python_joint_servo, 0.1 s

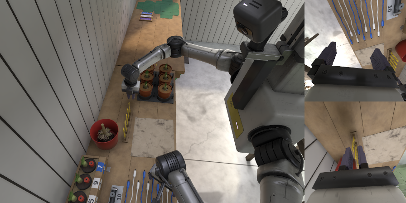R joints 79 37 -88 88 82 -86 -37, 581 -206 167, -1 0 -100, -100 5 1, 16. L joints 119 64 -125 132 93 -75 -56, 379 288 250, 0 0 -100, 87 -50 0, 94. Torso joints 510. Base. Camera 449 498 956, 1 -65 -76, -100 -8 6
right.servo_j([1.383, 0.651, -1.530, 1.528, 1.430, -1.493, -0.638])
right.gripper.move(0.016)
left.servo_j([2.071, 1.109, -2.181, 2.308, 1.630, -1.315, -0.970])
left.gripper.move(0.094)
torso.move(0.510)
base.move(0.000, 0.000, 0.000)

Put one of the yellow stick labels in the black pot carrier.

right.servo_j([1.364, 0.581, -1.536, 1.446, 1.410, -1.472, -0.708])
left.servo_j([2.070, 1.108, -2.180, 2.310, 1.630, -1.312, -0.968])
